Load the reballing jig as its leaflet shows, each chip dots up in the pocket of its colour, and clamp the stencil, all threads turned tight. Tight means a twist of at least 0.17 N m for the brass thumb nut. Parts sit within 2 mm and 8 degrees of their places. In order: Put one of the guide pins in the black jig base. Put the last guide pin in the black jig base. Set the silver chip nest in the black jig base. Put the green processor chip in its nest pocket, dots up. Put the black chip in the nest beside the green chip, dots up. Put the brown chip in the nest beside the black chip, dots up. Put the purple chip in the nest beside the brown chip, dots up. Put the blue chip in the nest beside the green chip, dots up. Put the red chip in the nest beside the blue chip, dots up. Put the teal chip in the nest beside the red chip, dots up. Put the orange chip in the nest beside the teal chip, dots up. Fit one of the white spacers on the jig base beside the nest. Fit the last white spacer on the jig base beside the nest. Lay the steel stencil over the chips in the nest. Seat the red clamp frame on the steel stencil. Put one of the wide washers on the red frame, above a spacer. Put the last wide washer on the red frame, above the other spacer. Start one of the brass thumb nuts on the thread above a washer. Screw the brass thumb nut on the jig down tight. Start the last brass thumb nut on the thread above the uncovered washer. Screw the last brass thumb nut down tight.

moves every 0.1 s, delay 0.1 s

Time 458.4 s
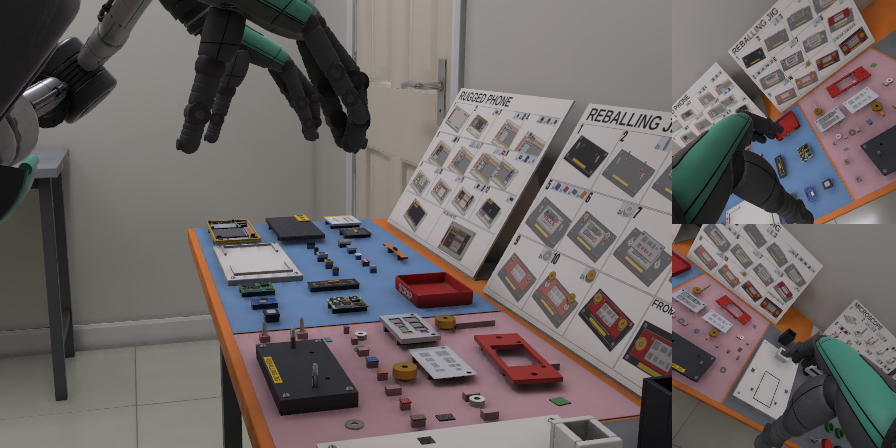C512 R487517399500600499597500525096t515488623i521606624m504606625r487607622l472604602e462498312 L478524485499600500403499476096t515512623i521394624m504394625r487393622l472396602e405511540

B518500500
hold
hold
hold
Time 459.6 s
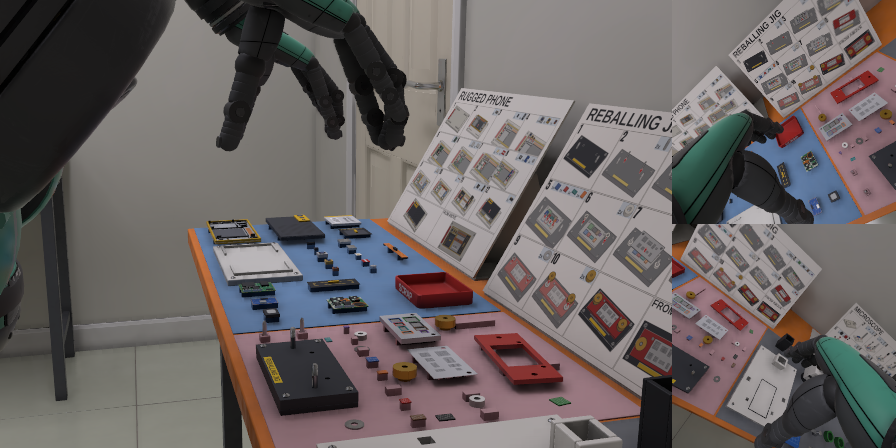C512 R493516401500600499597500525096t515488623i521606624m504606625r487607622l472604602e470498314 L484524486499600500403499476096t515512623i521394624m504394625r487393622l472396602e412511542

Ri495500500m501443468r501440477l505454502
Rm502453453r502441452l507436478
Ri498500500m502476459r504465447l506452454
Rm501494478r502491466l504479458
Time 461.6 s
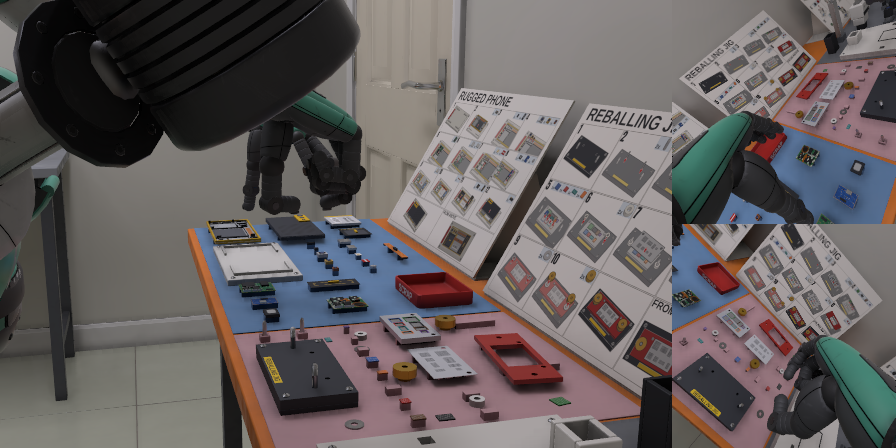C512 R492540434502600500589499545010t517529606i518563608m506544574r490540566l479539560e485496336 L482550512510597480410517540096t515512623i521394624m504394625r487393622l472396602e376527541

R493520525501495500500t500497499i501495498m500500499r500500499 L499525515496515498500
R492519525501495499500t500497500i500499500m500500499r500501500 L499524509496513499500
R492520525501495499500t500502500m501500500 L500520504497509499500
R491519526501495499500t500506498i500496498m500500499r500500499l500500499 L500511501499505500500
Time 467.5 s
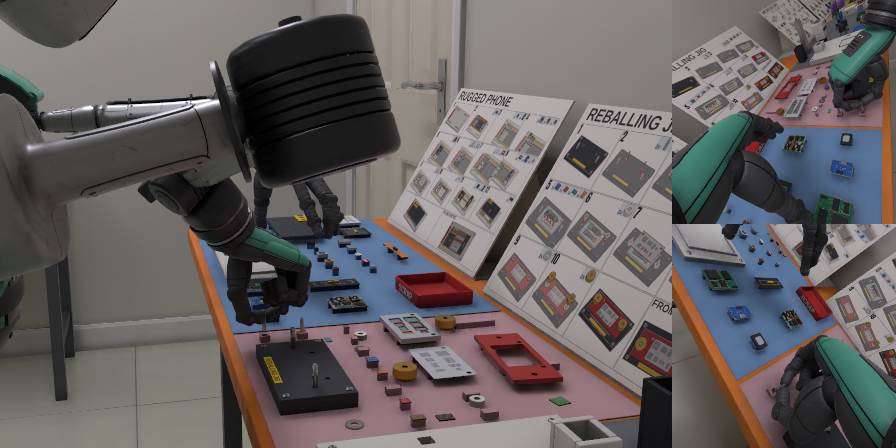C512 R477579473502600503571496570000t518537606i519553608m507544568r490541561l479540555e494508378 L482562517506596471422523558096t515512623i521394624m504394625r487393622l472396602e379527542

R518475475500501500500e501489466
R525485467e502495456
R528494464e501501453
R524507469500500500500e500506462
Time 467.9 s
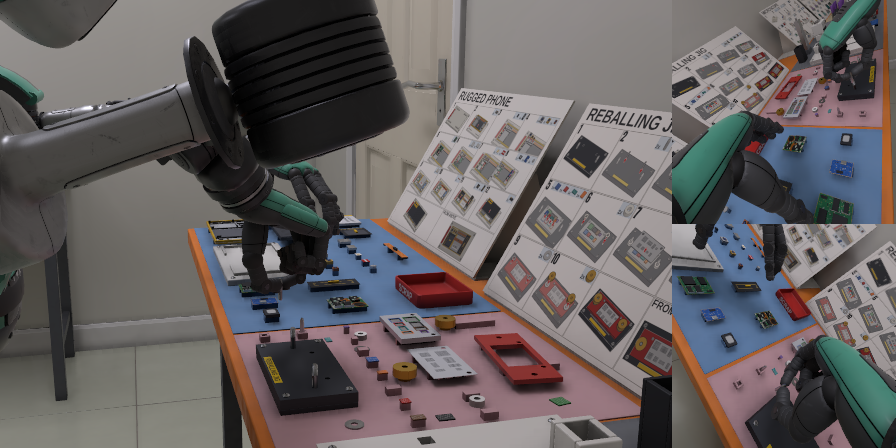C512 R486568462502600503572496570000t518537606i519553608m507544568r490541561l479540555e494504359 L482562517507595471422523558096t515512623i521394624m504394625r487393622l472396602e379527542

R516520479
R508526490
R503522497
R501514499500501500500
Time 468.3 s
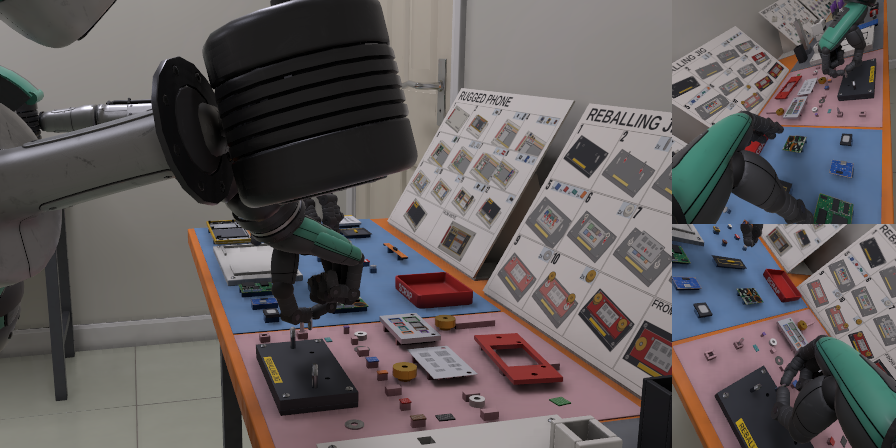C512 R491575454502600503572496570000t518537606i519553608m507544568r490541561l479540555e495508353 L482562517507596471422523558096t515512623i521394624m504394625r487393622l472396602e379527542

R500506500
hold
hold
R500504499502500500500
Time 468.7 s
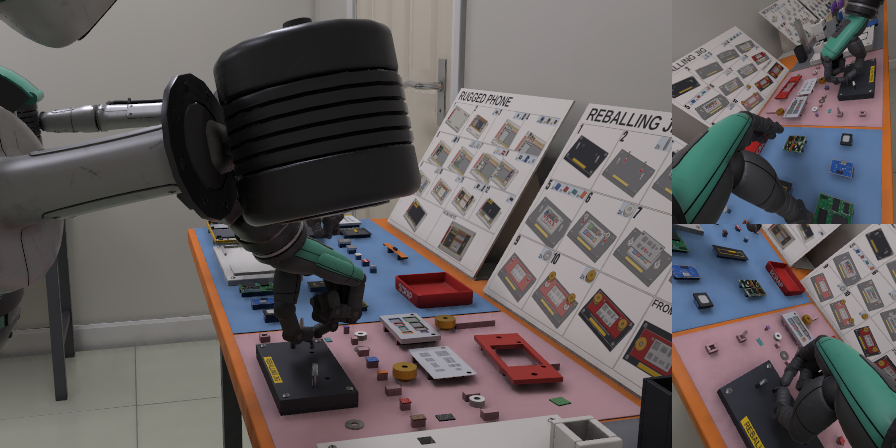C512 R492578454502600503572496569000t518537606i519553608m507544568r490541561l479540555e495510354 L482562517507596471422523558096t515512623i521394624m504394625r487393622l472396602e379527542

R500508499503500500500
R499510499
R499508499501500500500
R500505500
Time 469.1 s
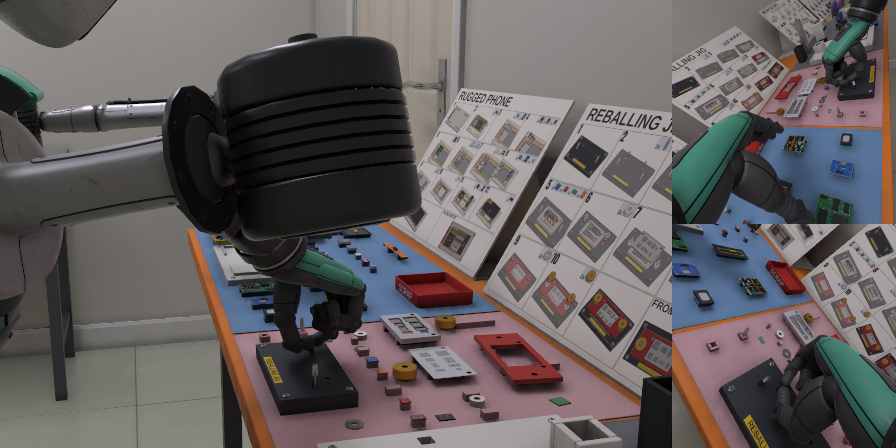C512 R492582454502600506572494569000t518537606i519553608m507544568r490541561l479540555e496513353 L482562517507596471422523558096t515512623i521394624m504394625r487393622l472396602e379527542

hold
hold
hold
Rt500501500i500499500
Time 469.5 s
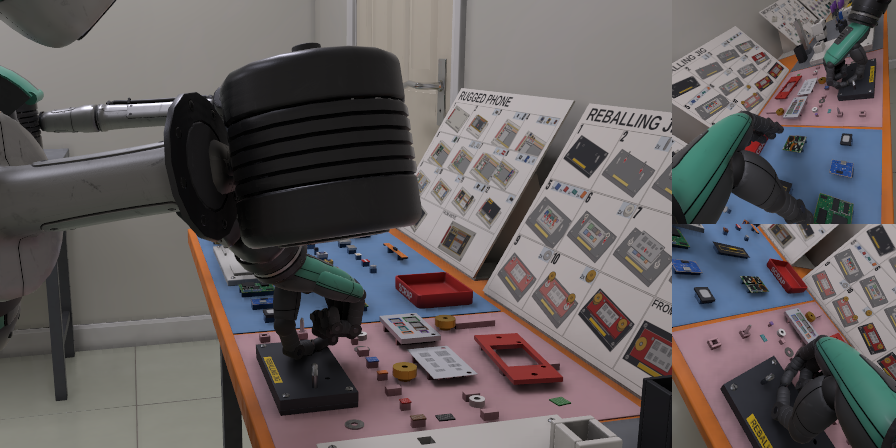C512 R492582454502600506572494569000t518537606i519553607m507544568r490541561l479540555e496514353 L482562517507596471422523558096t515512623i521394624m504394625r487393622l472396602e379527542

Rt500500501i500499500
Rt500499500i500501500
Rt500498500i500502500
Rt500497500i500503499
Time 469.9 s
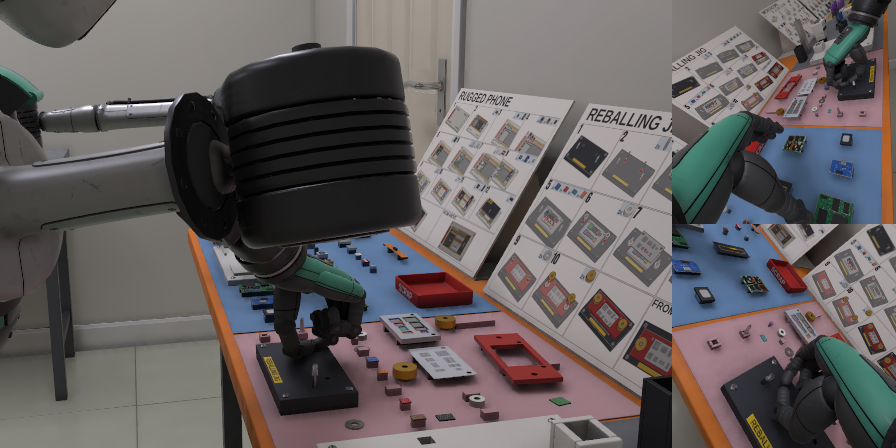C512 R492582454502600506572494569000t518536606i519554608m506544568r490541561l479540555e496514353 L482562517507596471422523558096t515512623i521394624m504394625r487393622l472396602e379527542

Rt500496502i499503500
Rt500492502i499508500m500500502r500500502l500500502
Rt500491503m500499503r500499503l500499502
Rt500491502m500500505l500499503
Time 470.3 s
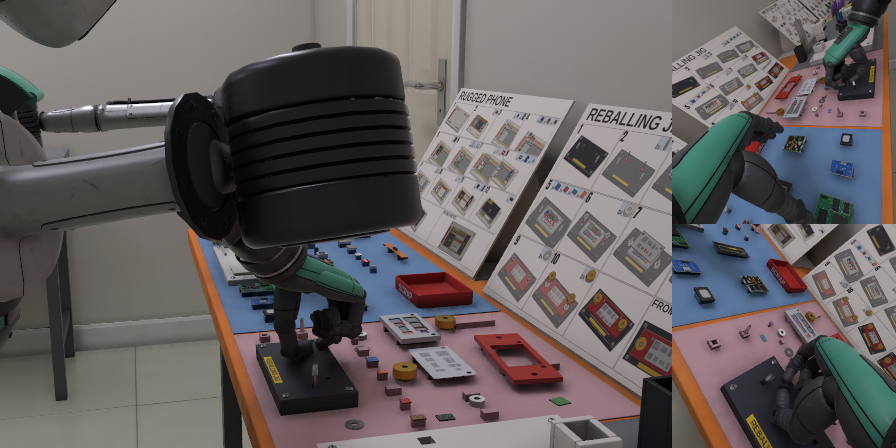C512 R492582454502600506572494569006t518531606i518561607m506543570r490541562l479540556e496514353 L482562517507596471422523558096t515512623i521394624m504394625r487393622l472396602e379527542

Rt500494501i500501500m500500503r500500502
R499496499m500501503r500500502l500500502
R499486499r500500502e498491497
R498476506t500501500e497484504
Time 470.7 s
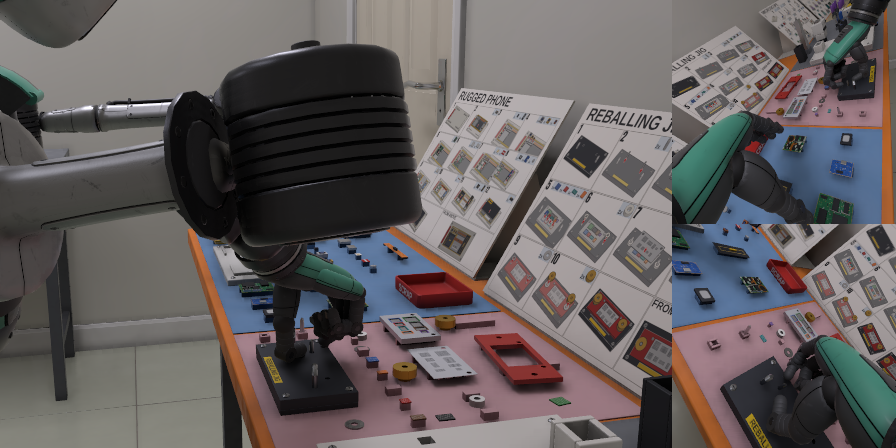C512 R492580454502600506572494569012t518526607i518562607m507544574r490540565l478539559e496512352 L482562517506596471422523558096t515512623i521394624m504394625r487393622l472396602e379527542

R496473518499499500500t500505499e498483516
R494478530t500506499e499486530
R493487539499499500500
R493498540t500502500
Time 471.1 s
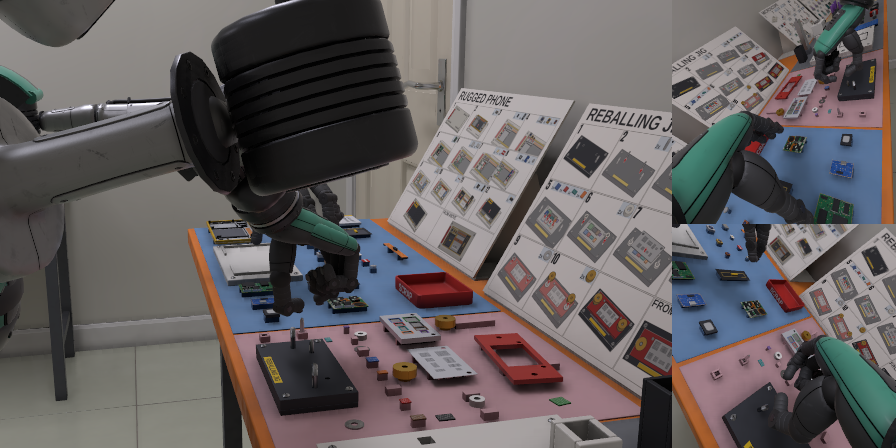C512 R490571465502600505571495570007t518531606i518562607m507544574r490540566l478539559e495506364 L482562517507596471422523558096t515512623i521394624m504394625r487393622l472396602e379527542

R493508535499500500500
R495516524499500499500
R498520511
R500516502e500505506
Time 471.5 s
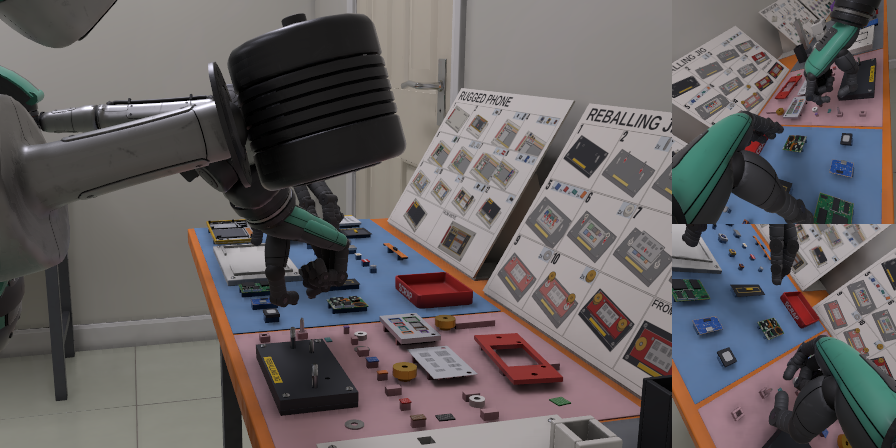C512 R487577476503600503571496570007t518532606i518562607m507544574r490540566l478539559e495510376 L482562517507596471422523558096t515512623i521394624m504394625r487393622l472396602e379527542

hold
hold
hold
hold
R500503500i500499500
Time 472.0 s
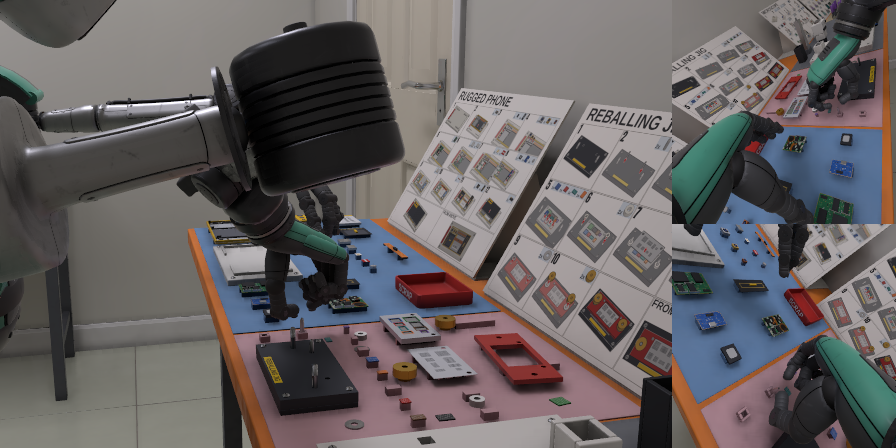C512 R488579476503600503571496570007t518532606i518562607m507544574r490540566l478539559e495510377 L482562517507596471422523558096t515512623i521394624m504394625r487393622l472396602e379527542

R500507500t500504498i500496498m500500498r500500499l501500499
R500511500t500501500i500499500m499500500r499500500l501500500
R500512500t500504498i500496498m500500498r500500498l501500499
R500508500t500499501i500501501m500500501r500500501l500500501
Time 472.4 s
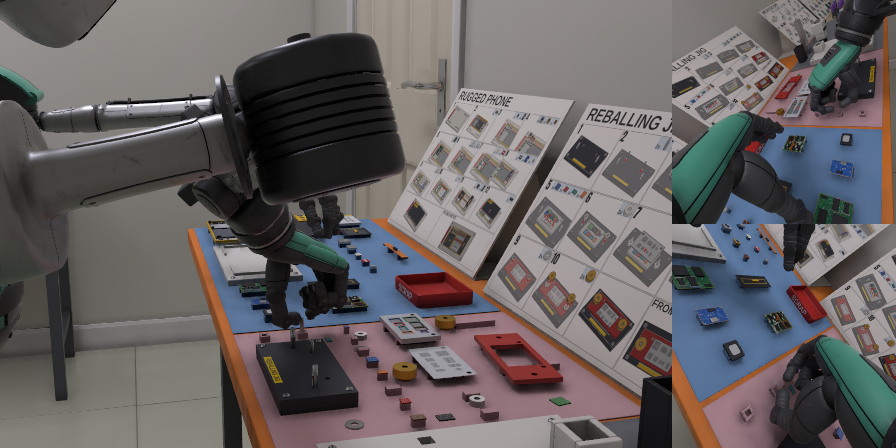C512 R488583476503600504571496570003t518534605i518560607m506544573r490540565l479539559e496512377 L482562517507596471422523558096t515512623i521394624m504394625r487393622l472396602e379527542

hold
hold
hold
Rt500504500i500496500
hold
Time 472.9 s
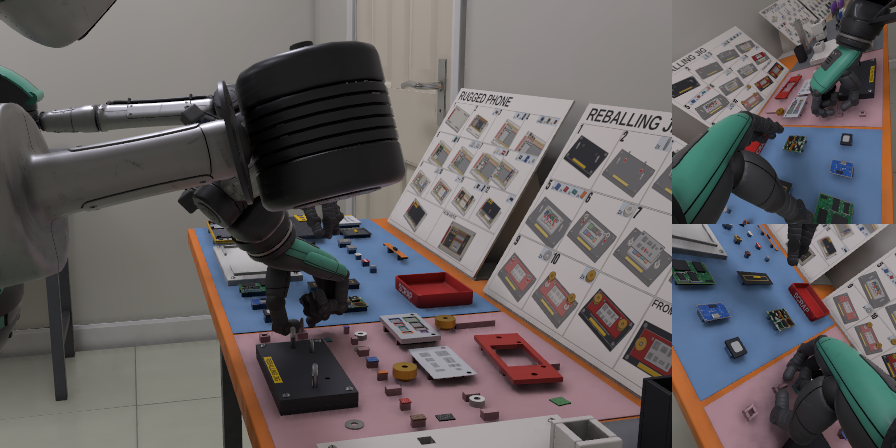C512 R488584476503600504571496570004t518533606i518561607m506544574r490540566l479539560e496513377 L482562517507596471422523558096t515512623i521394624m504394625r487393622l472396602e379527542

Rt500504500i500495500
Ri501495500
Ri501495500
Rt500501500i501495500
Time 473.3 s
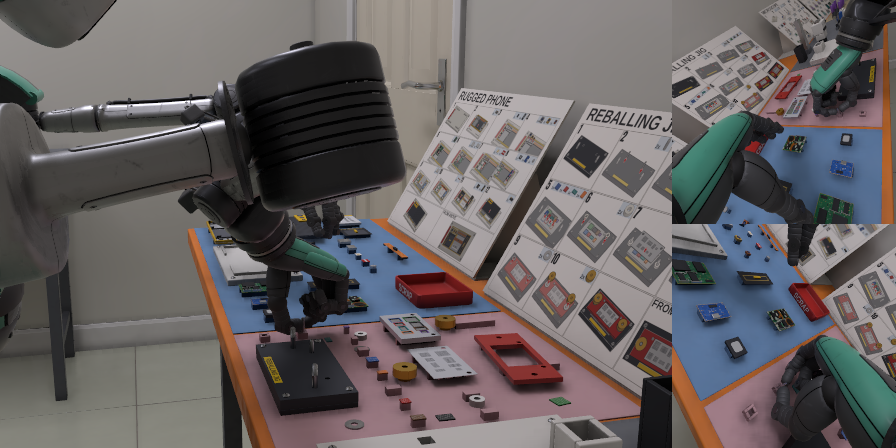C512 R488584476503600504571496570000t518537606i519555608m506544574r490540566l479539560e496513377 L482562517507596471422523558096t515512623i521394624m504394625r487393622l472396602e379527542

Rt500499499i500499499r500500499
Rt500500499m500500498r500500497l500500498
Rt500503498i500498498m500500497
Ri500497499r500500497l501500497
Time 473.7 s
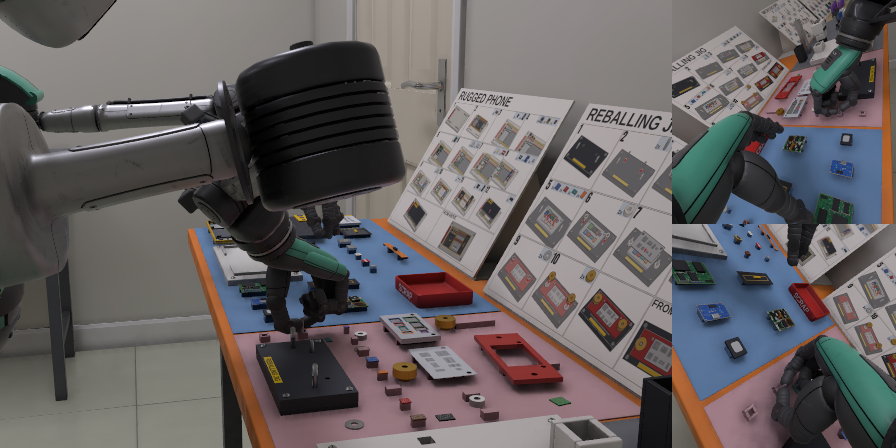C512 R488584476503600504571496570000t518536606i519554607m506544572r490540564l478539558e496513377 L482562517507596471422523558096t515512623i521394624m504394625r487393622l472396602e379527542

Rm500500497r500501498
Rm500500497r500501498l500501498
hold
R500494500
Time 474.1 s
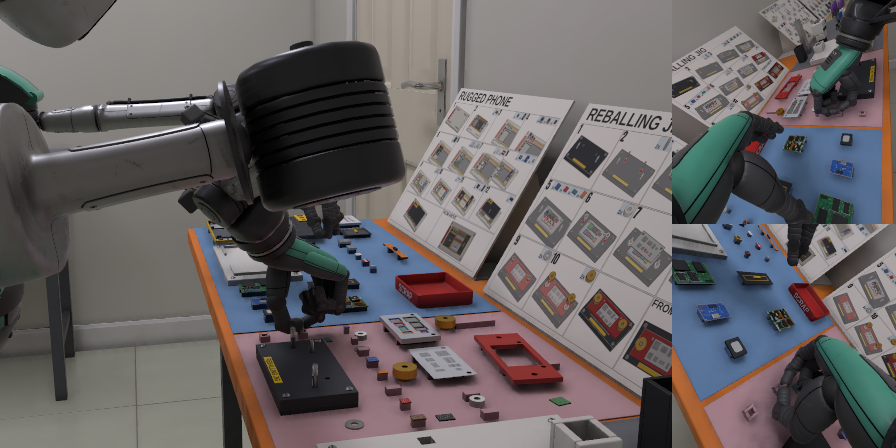C512 R488584476503600504571496570000t517537606i519553608m507544569r490541562l479540556e496513377 L482562517507596471422523558096t515512623i521394624m504394625r487393622l472396602e379527542

R500485500500501500500r500500499
R502479491500505500500
R504479476500511500500e499484483
R507482462500515500500e500485472
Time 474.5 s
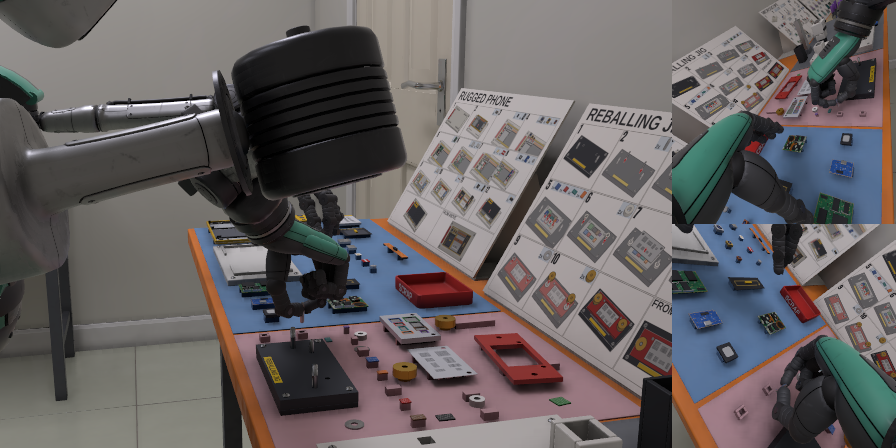C512 R488577473503600503575496566000t517537606i519553608m507544568r490541561l478540555e495511376 L482562517507595471422523558096t515512623i521394624m504394625r487393622l472396602e379527542

R509488453499516500500e500489466
R511493449499517501500e499493463
R511497448499517501500e498496461
R510500450499517500500e497499464
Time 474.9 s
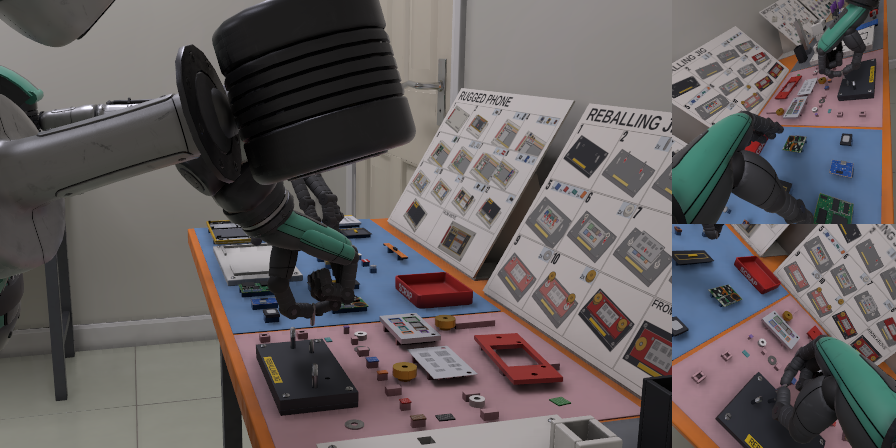C512 R492573453503600503589496546000t517537606i519553608m507544568r490541561l478540555e495506362 L482562517507595471422523558096t515512623i521394624m504394625r487393622l472396602e379527542

R509505454499516500500e496500468
R507510466499513500500
R504516483499509500500
R501515495499506500500
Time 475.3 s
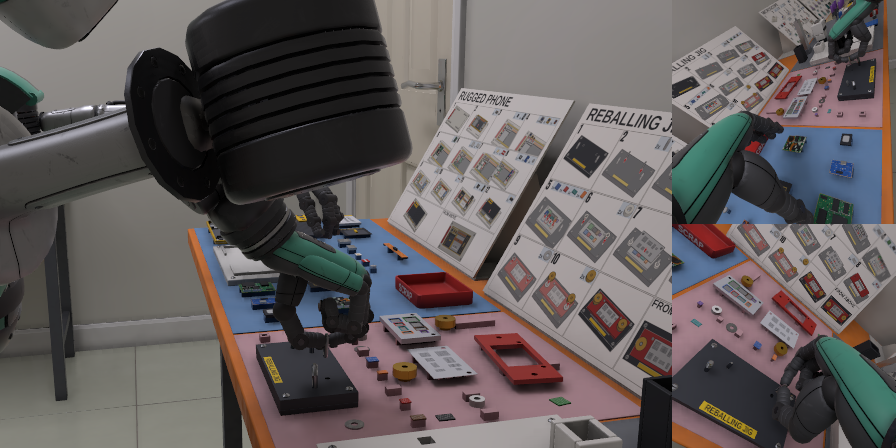C512 R496576436504600502596496526000t517537606i519553608m507544568r490541561l478540555e494507349 L482562517507596471422523558096t515512623i521394624m504394625r487393622l472396602e379527542

hold
hold
R500500500
hold
R500501500501500498500
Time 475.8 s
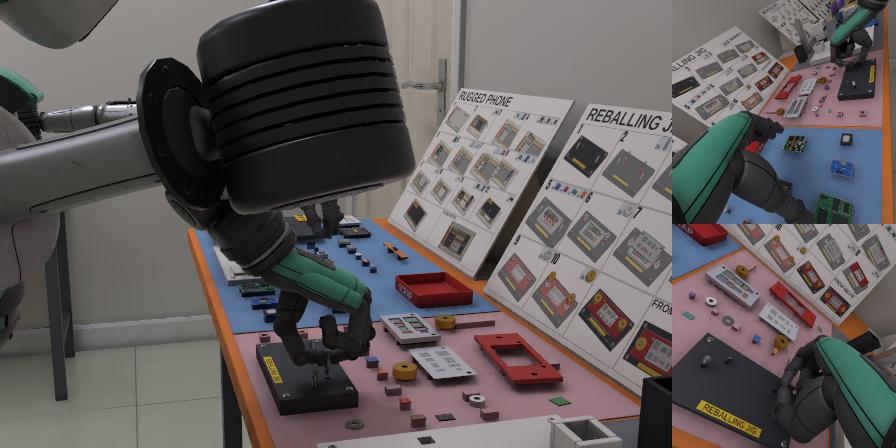C512 R496578436504600501597496524000t517537606i519553608m507544568r490541561l478540555e494508350 L482562517507596471422523558096t515512623i521394624m504394625r487393622l472396602e379527542

R499501499502500494500
R498503499502500494500t501502500
R499505499
R500507500
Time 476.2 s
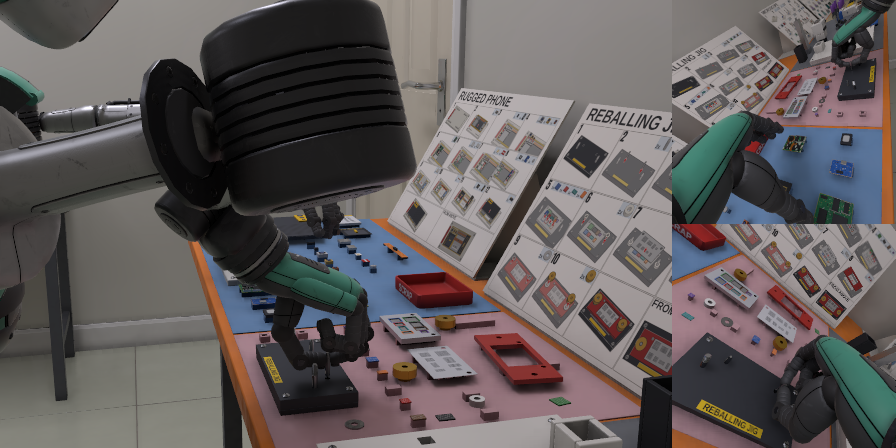C512 R496579436510599503597490523000t517537606i519553608m507544568r490541561l478540555e494508351 L482562517507596471422523558096t515512623i521394624m504394625r487393622l472396602e379527542

R500508500
R500506500
R500503500
hold
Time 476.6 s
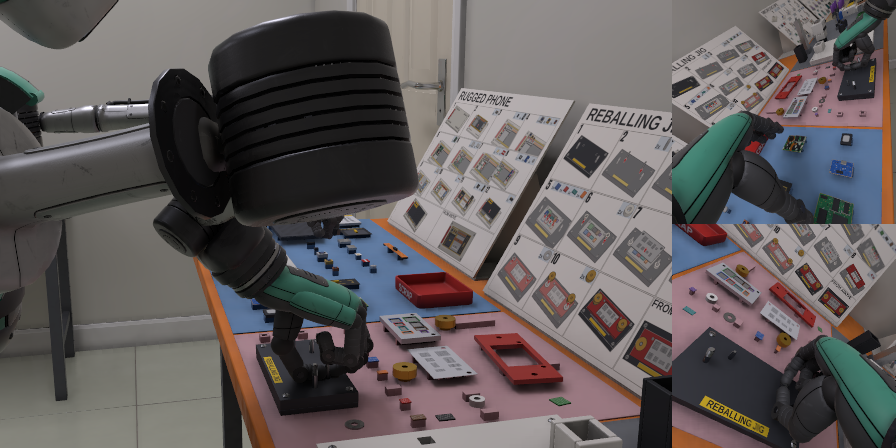C512 R496582436510599503597489523000t518537606i519553608m507544568r490541561l478540555e495510351 L482562517507596471422523558096t515512623i521394624m504394625r487393622l472396602e379527542

hold
hold
Rt500501500i500499500
Rt500499500i500501500
Rt500498500
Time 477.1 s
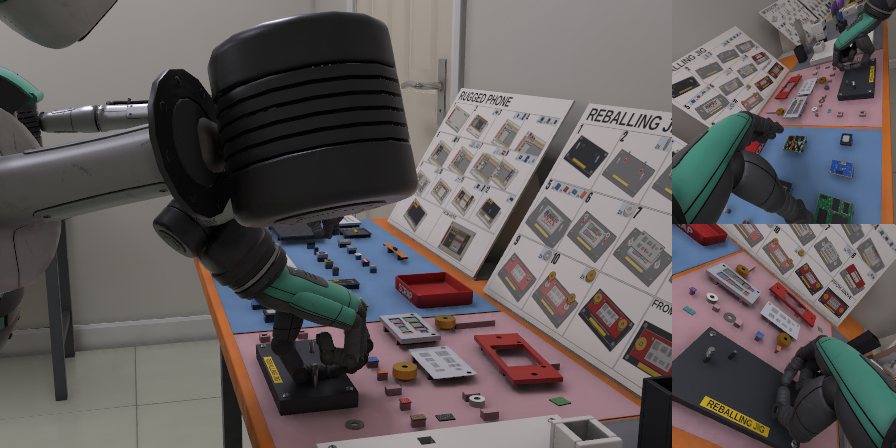C512 R496582436510599503597489523000t518537606i519553608m507544568r490541561l478540555e495510351 L482562517507596471422523558096t515512623i521394624m504394625r487393622l472396602e379527542

Rt500497500i500502500
Rt500496501i499503500
Rt500493501i499508500m500500501r500500501l500500501
Rt499486501i498515499m500500502r500500502l500500502
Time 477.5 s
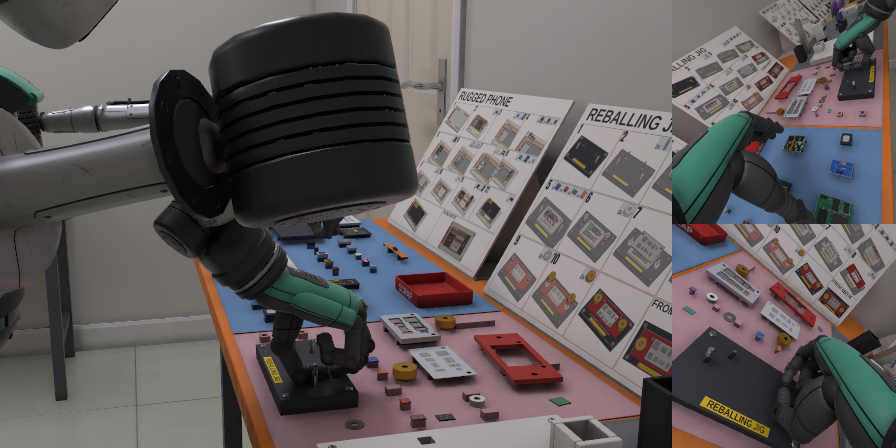C512 R496582436510599503597490523000t518536605i519555608m507544568r490541561l478540555e495510351 L482562517507596471422523558096t515512623i521394624m504394625r487393622l472396602e379527542

Rt499481501i498517499m500499503r500499503l501499503
Rt497475504i498517501m500500504r500499503
Rt497482503m500500504r500500502l501499502
R499503499500500500500t498485501r500500502
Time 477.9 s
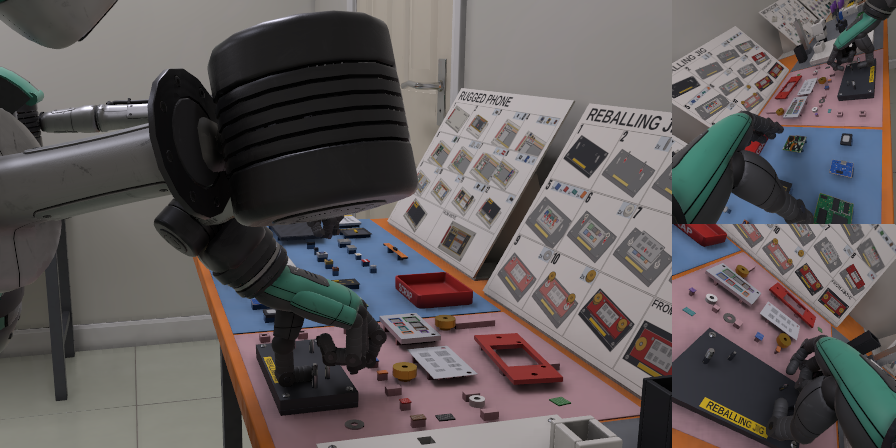C512 R496581436510599504597489523027t515518607i516576608m507543572r490540564l479539558e495510351 L482562517507596471422523558096t515512623i521394624m504394625r487393622l472396602e379527542

R499504499t499489500l500500501
R500495501t500489500e499495501
R502486506t501490501e498489503
R512483520500499501500t501498501
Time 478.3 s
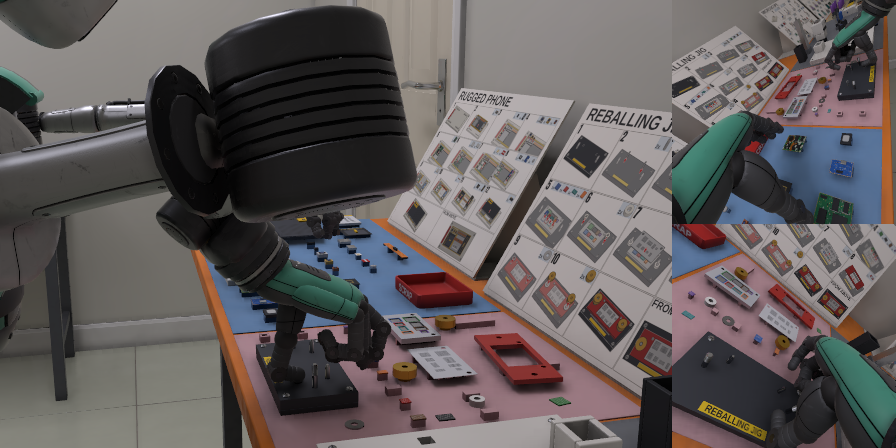C512 R496580437509600503597490523038t514509609i516579609m507544574r491540566l479539559e495509351 L482562517506596471422523558096t515512623i521394624m504394625r487393622l472396602e379527542

R520487534499499502500t502508499
R525493542499500503500t501510499
R526496544499500503500
R527498544499499503500e500503537
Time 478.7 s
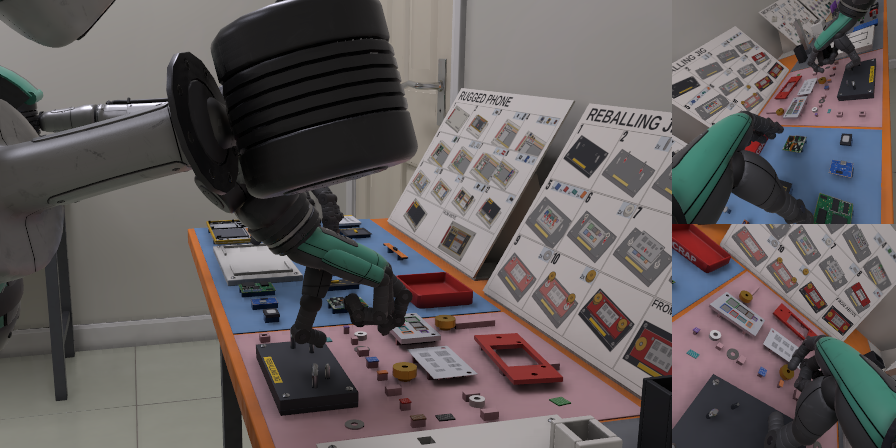C512 R505575451506600502597494524034t516513608i516579609m507544574r490540566l479539560e496508364 L482562517507596471422523558096t515512623i521394624m504394625r487393622l472396602e379527542

R527499544500499502500
R526500542500500502500
R523504538500500502500
R516510526500499501500
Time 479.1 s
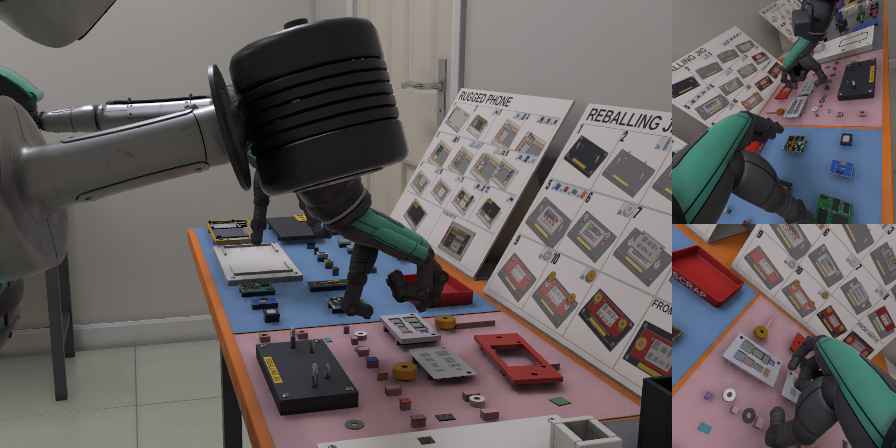C512 R515575468502600500597499524032t516515608i516579609m507544574r490540566l479539560e495510376 L482562517507596471422523558096t515512623i521394624m504394625r487393622l472396602e379527542

R508515513500500501500
R503511505
hold
hold
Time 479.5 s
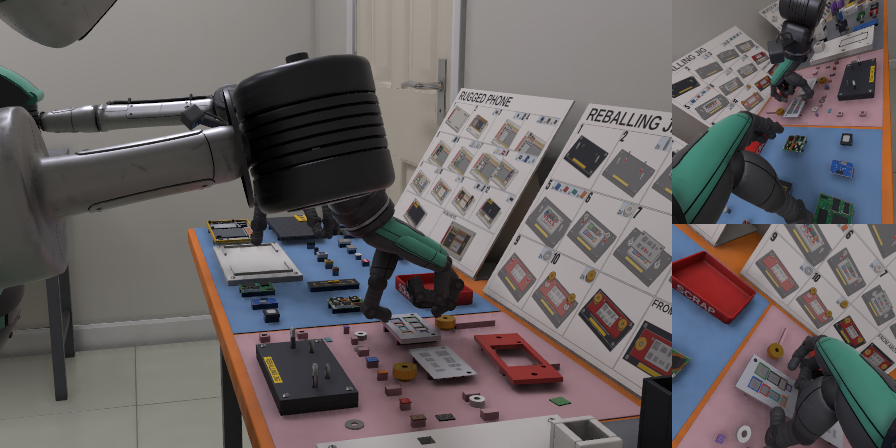C512 R519580475499600499597501525032t516515608i516579609m507544574r490540566l479539560e494515384 L482562517507596471422523558096t515512623i521394624m504394625r487393622l472396602e379527542

hold
R500504499
R500509499e500501500
R500511500
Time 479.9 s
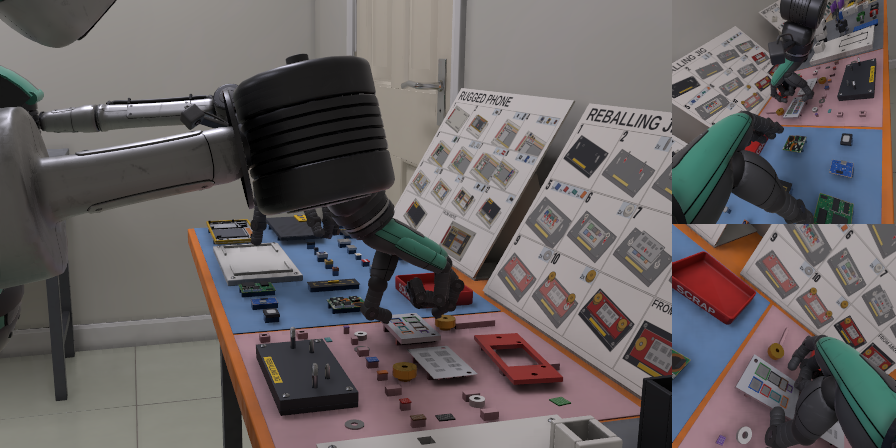C512 R519581475500600500597501525032t516515608i516579609m507544574r490540566l479539560e495515384 L482562517507596471422523558096t515512623i521394624m504394625r487393622l472396602e379527542

R500509501
hold
hold
R500500499
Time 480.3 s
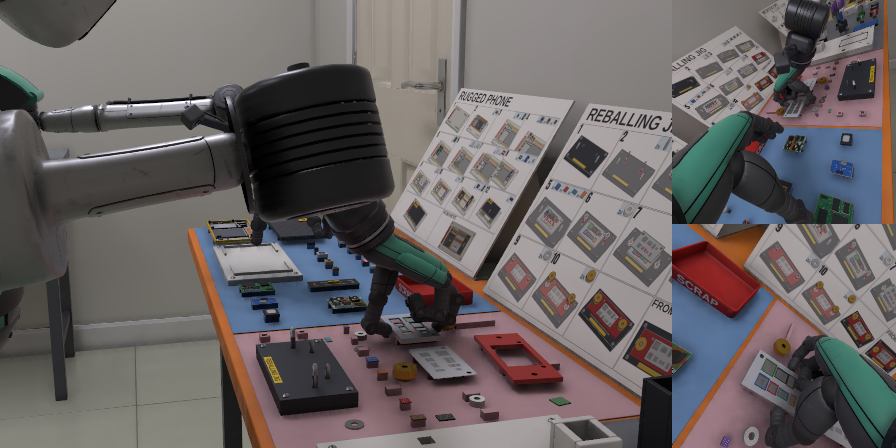C512 R519585475500600500597501525032t516515608i516579609m507544574r490540566l479539560e494516384 L482562517507596471422523558096t515512623i521394624m504394625r487393622l472396602e379527542

hold
hold
hold
Rt501505498i501495499
hold
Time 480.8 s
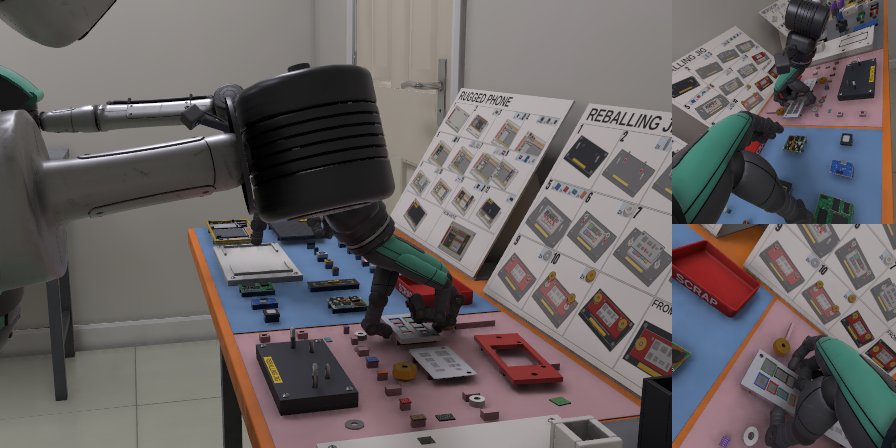C512 R519585475500600500597501525032t516515608i516579609m507544574r490540566l479539560e495516384 L482562517507596471422523558096t515512623i521394624m504394625r487393622l472396602e379527542

hold
Rt500500501i499500500
Rt500503500i500497499m500500498r500500498l500500498
Rt500506500i501493498m500500497r500500497
Rt500507499m500500497l501500497
Rt500509497i501491497m500500497r500500497
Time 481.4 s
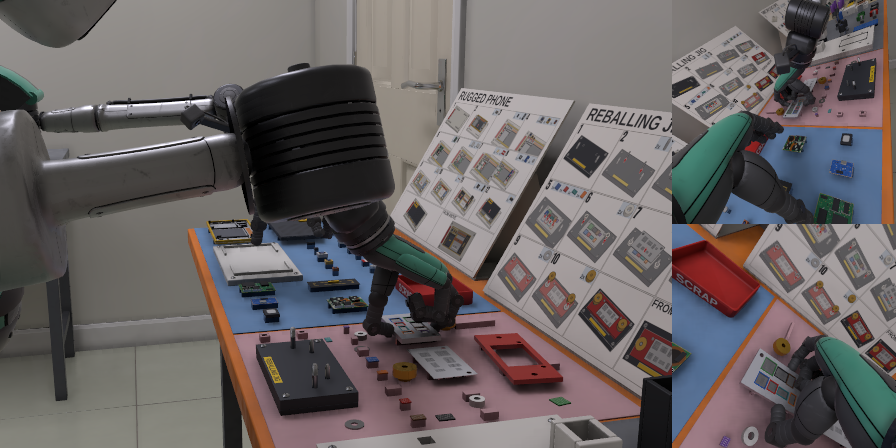C512 R519585475500600500597501525028t516517607i516577608m507544573r491540564l479539558e495516384 L482562517507596471422523558096t515512623i521394624m504394625r487393622l472396602e379527542

Rm500500497r500500497l501501497
Rm500500497
Rm500500497r499500497l500500498
R499495500m500500497l500500498
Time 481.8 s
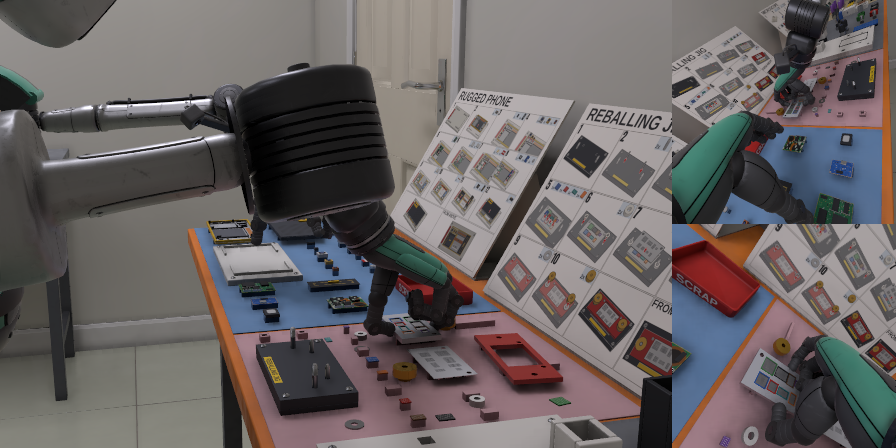C512 R519585475500600500597501525026t516519607i516576607m507544568r491540560l479540555e495516384 L482562517507596471422523558096t515512623i521394624m504394625r487393622l472396602e379527542

R500486500m500500497r500501497l500500498
R496478495
R488474487m500500497r500501498l500501498
R479477477e502483477
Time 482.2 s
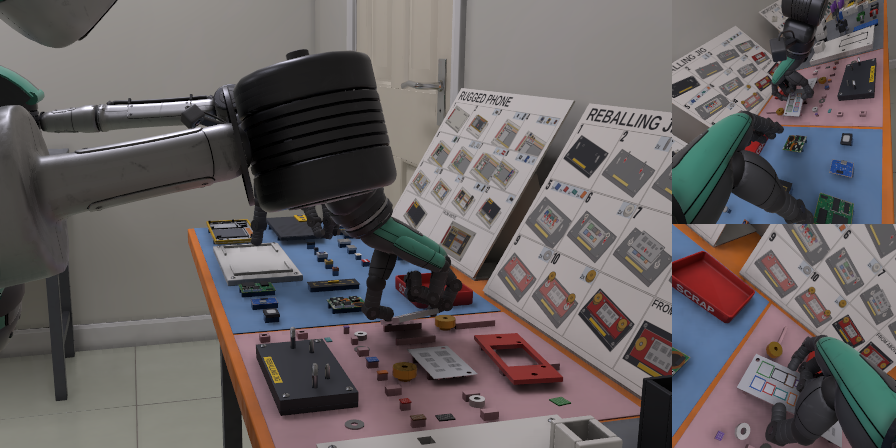C512 R517577473500600500597500525026t516519607i516576607m507544565r491541557l479540552e495513381 L482562517507595471422523558096t515512623i521394624m504394625r487393622l472396602e379527542

R472483469e502483470
R468489465m500501499r500502499l500501499e501485470
R467492464e500488470
R466496463e500493471
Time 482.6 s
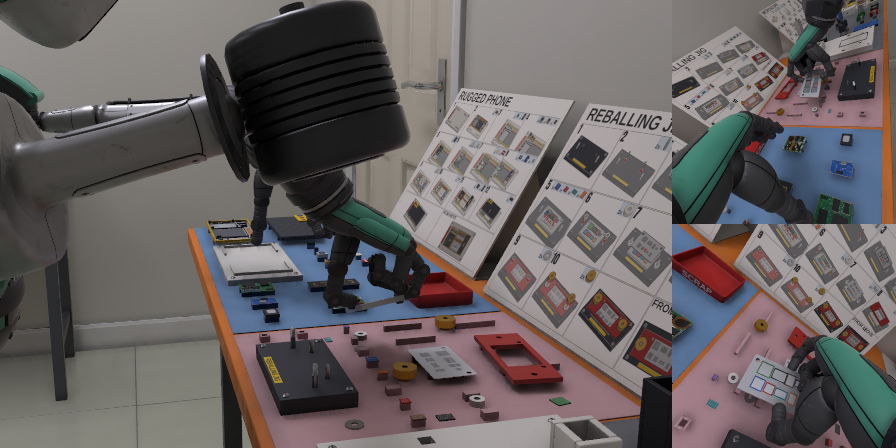C512 R506572461500600500597500525026t516519607i516576607m507544563r490542556l478541551e495507371 L482562517507595471422523558096t515512623i521394624m504394625r487393622l472396602e379527542

R466497463e499493471
R468503465e499497475
R473508471e499499481 Le499500500
R481515480
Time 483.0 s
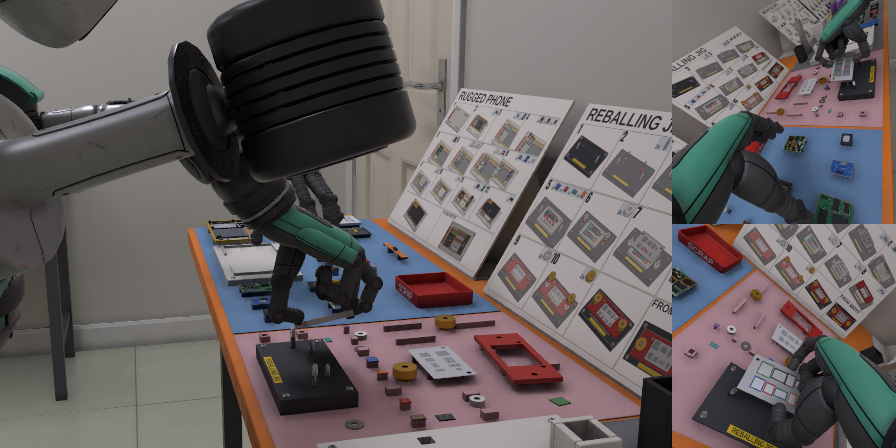C512 R491572444500600501597500525027t516519607i516576607m507545563r490543556l478542551e494505358 L482562517507595471422523558096t515512623i521394624m504394625r487393622l472396602e379527542

R492519490
R499514497
R500507500
hold
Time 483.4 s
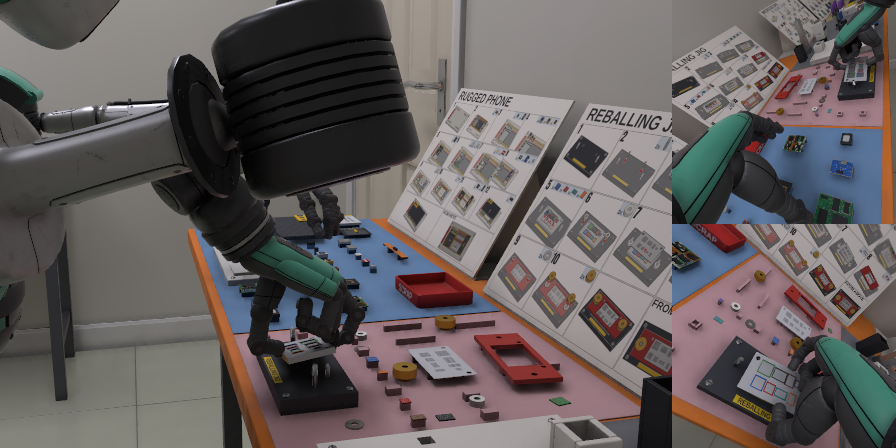C512 R489578442500600500597500525027t516519607i516576607m507545563r490543556l478542551e495507357 L482562517506596471422523558096t515512623i521394624m504394625r487393622l472396602e379528542

hold
hold
hold
R500500499505500505500
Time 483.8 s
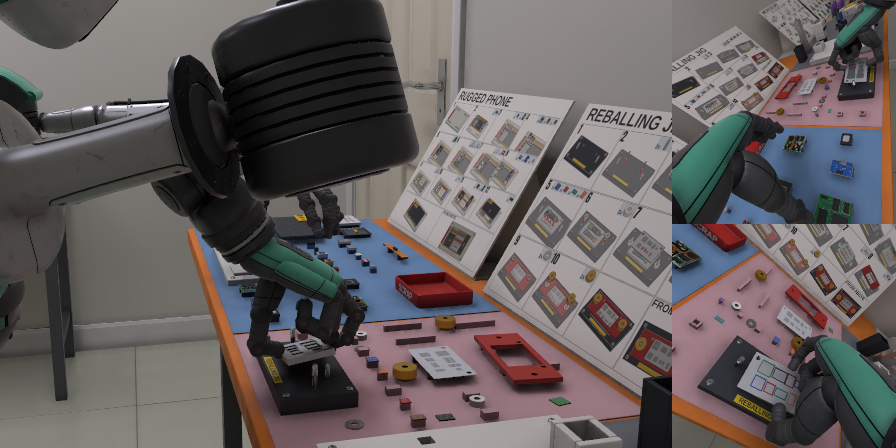C512 R489578442500600500597501525027t516519607i516576607m507545563r490543556l478542551e495507358 L482562517507596471422523558096t515512623i521394624m504394625r487393622l472396602e379527542

R501500498510500510500
R502500498512501513500
R501500498511501513500
R500503499507500508500e497507483
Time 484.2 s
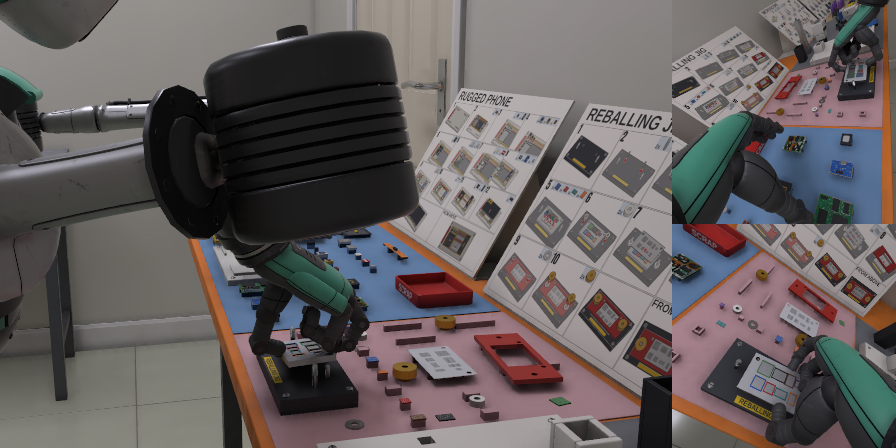C512 R489578442483597515596513525027t516519607i516576607m507545563r490543556l478542551e495513346 L482562517507596471422523558096t515512623i521394624m504394625r487393622l472396602e379527542

R500506500
R500507500
R500507499
R500506499
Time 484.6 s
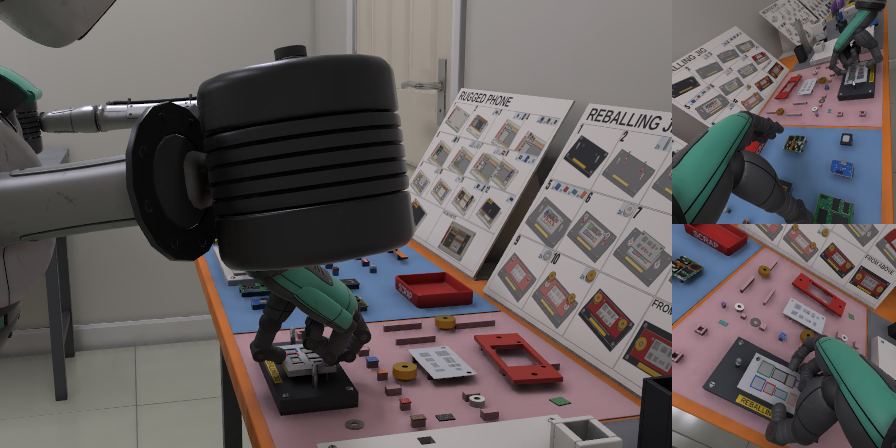C512 R489581442481597517596515525026t516519607i516575607m507545563r490543556l478542551e494514345 L482562517507595471422523558096t515512623i521394624m504394625r487393622l472396602e379527542

R500505500
R499503500
Ri501493500r499501500
hold
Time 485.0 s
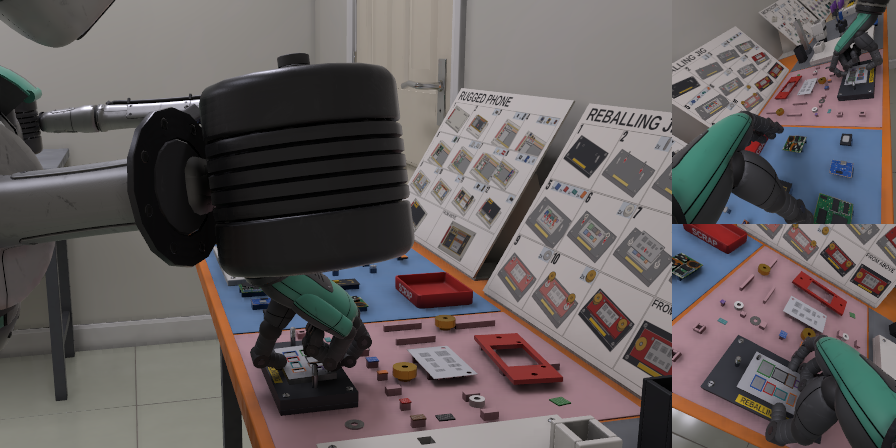C512 R489582442481597517596514525026t516519607i517575606m507545563r490543556l478542551e494515345 L482562517507596471422523558096t515512623i521394624m504394625r487393622l472396602e379527542

hold
R499503500t500504498i500496500
Rt499500500i500499500r501499500
Rt499499500i500501500
